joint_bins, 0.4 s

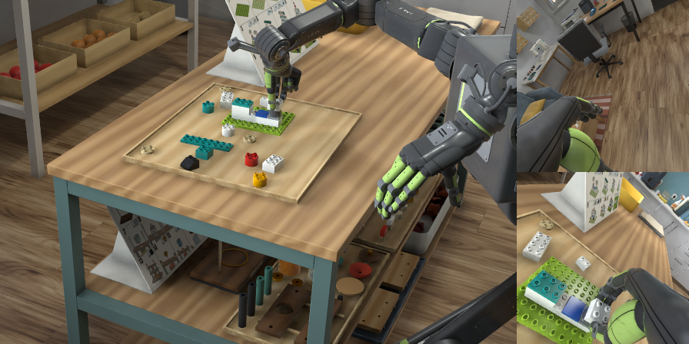R joints 105 70 -114 100 -107 111 -33, 385 -495 77, 0 -2 -100, -52 -86 1, 26, tips 15 27 124, 24 67 125, 6 67 125, -10 43 56, -22 42 51. L joints 15 100 22 124 97 -85 38, 357 354 293, 0 0 -100, -100 0 0, 96, tips 15 12 123, 21 -106 124, 4 -106 125, -13 -107 122, -28 -104 102. Torso joints 321. Base. Camera 817 1325 912, -19 -85 -49, -98 19 4

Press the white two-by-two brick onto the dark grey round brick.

129 128 129 128 128 129 127 80 126 102 136 130 143 132 129 141 133 128 128 128 128 128 128 128 128 128 128 128 128 128 255 128 128 128 128 128 128 128 128 128 128 128 128 128 128 128 128 128 128 128
